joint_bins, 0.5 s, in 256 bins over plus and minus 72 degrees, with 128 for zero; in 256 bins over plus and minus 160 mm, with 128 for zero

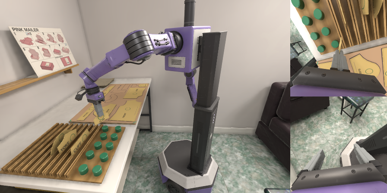R joints 17 6 -5 34 43 -33 -33, -79 -293 466, -65 14 -75, -1 98 19, 94. L joints 70 107 86 104 -65 -87 -69, 289 581 905, -13 1 -99, 99 -2 -13, 1. Torso joints 816. Base. Camera -329 927 1286, 58 -70 -41, -79 -62 -7

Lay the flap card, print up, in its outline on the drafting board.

128 128 128 128 128 128 128 255 130 98 130 139 125 102 137 0 128 128 128 128
